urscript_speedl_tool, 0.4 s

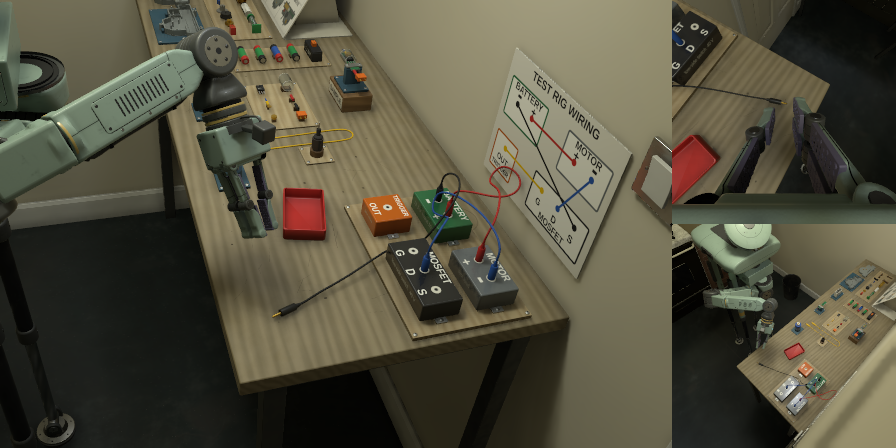R -48 662 788, 36 82 -44, -68 -9 -73, 21. Base. Camera 811, 6 64 77, 100 -9 0

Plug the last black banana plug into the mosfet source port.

speedl(in_tool([0.040, -0.017, 0.038, 0.18, -0.65, -1.35]), a=5)
rq_move(209)
set_base([0.000, 0.000, 0.000])
